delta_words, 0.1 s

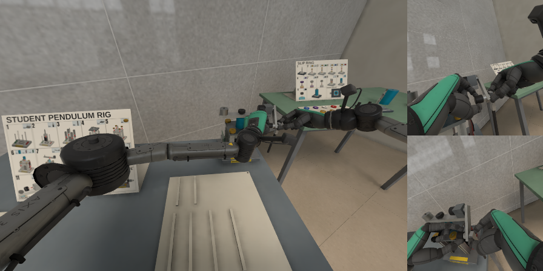R 286 277 454, -85 52 5, 6 0 100, 3, tips 15 34 124, 16 57 126, 6 45 63, -10 43 56, -22 42 51. L 239 275 453, 61 59 53, -4 69 -72, 5, tips 14 -33 125, 15 -62 126, 7 -44 68, -10 -41 60, -21 -40 54. Base. Head 6 21. Camera 1210, -2 57 82, 100 3 0

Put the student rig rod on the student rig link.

R left 1 close 3t502513496i502486495r500500500l500500500 L right 1 near 1 close 3t501499499i500501500m500500500r500500500l500500499
